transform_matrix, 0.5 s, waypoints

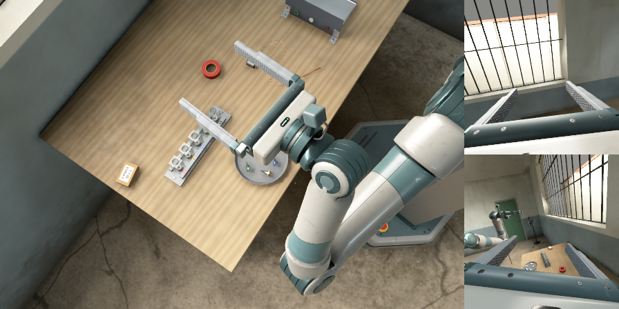R 600 -95 1311, 3 100 -7, 94 -5 -35, 128. L 431 527 1403, 100 2 -7, 2 -100 1, 128. Camera 159 733 2035, 24 -19 -95, -74 -67 -5
right matrix: 0.351 0.936 0.030 0.600 0.056 -0.053 0.997 -0.095 0.935 -0.349 -0.071 1.311; gripper: 0.128
left matrix: 0.072 0.024 0.997 0.431 0.012 -1.000 0.023 0.527 0.997 0.010 -0.072 1.403; gripper: 0.128

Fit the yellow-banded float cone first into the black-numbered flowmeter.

right matrix: 0.351 0.936 0.030 0.600 0.056 -0.053 0.997 -0.095 0.935 -0.348 -0.071 1.363
left matrix: 0.070 0.024 0.997 0.431 0.012 -1.000 0.023 0.527 0.997 0.010 -0.070 1.456
